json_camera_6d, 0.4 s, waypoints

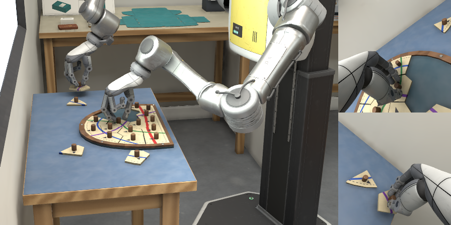R -320 -108 1999, -1 93 36, -96 9 -25, 6, tips 16 37 134, 26 60 135, 7 60 135, -11 45 64. L -154 10 1738, -1 93 37, 97 -8 24, 19, tips 16 -34 134, 26 -68 135, 7 -69 135, -10 -45 64. Base. Camera 679, 1 -93 -36
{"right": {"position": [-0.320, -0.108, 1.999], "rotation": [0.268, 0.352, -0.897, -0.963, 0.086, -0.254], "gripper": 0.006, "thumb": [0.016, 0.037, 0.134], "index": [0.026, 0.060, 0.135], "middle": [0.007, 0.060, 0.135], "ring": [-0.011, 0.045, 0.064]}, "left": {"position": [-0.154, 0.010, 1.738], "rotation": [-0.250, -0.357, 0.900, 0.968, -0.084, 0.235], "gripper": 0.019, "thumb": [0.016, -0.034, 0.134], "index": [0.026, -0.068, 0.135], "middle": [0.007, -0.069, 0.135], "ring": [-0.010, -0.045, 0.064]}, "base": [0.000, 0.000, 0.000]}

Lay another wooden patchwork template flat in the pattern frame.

{"right": {"position": [-0.282, -0.110, 1.947], "rotation": [0.222, 0.354, -0.909, -0.975, 0.070, -0.211], "gripper": 0.000, "thumb": [0.016, 0.043, 0.132], "index": [0.025, 0.057, 0.134], "middle": [0.007, 0.057, 0.134], "ring": [-0.010, 0.045, 0.064]}, "left": {"position": [-0.168, -0.010, 1.705], "rotation": [-0.317, -0.350, 0.882, 0.948, -0.108, 0.298], "gripper": 0.030, "thumb": [0.015, -0.027, 0.134], "index": [0.026, -0.073, 0.135], "middle": [0.007, -0.074, 0.135], "ring": [-0.010, -0.044, 0.071]}, "base": [0.000, 0.000, 0.000]}
